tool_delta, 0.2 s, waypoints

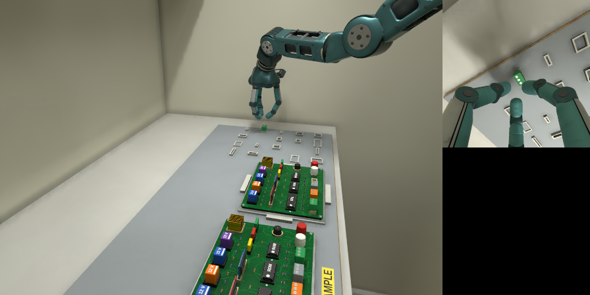R 134 315 1047, 0 100 0, 24 0 -97, 19, tips 0 -17 153, 16 9 152, -15 9 152. Base. Camera 388, 0 38 92, 100 0 0

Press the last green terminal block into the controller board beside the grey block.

R499500500500500500501i500500500m500500499 B500500500
